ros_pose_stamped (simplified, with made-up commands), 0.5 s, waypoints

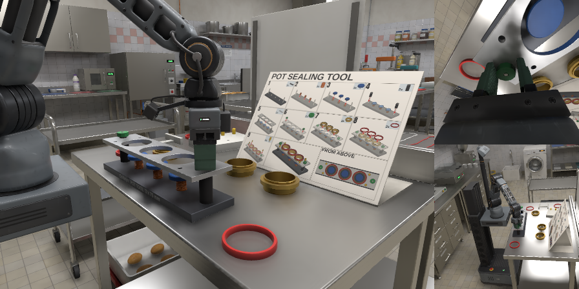R 342 -313 106, 0 0 -100, 57 82 0, 36. Base. Camera 24 -754 273, 60 76 -24, 78 -62 -1
pose: {position: {x: 0.3423, y: -0.3132, z: 0.1056}, orientation: {x: -0.298, y: -0.955, z: -0.001, w: 0.002}}
gripper: {position: 0.0361}
base: {forward: 0.0000, left: 0.0000, turn_left: 0.000}

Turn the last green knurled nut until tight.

pose: {position: {x: 0.3427, y: -0.3128, z: 0.1055}, orientation: {x: -0.028, y: -1.000, z: -0.001, w: 0.002}}
gripper: {position: 0.0390}
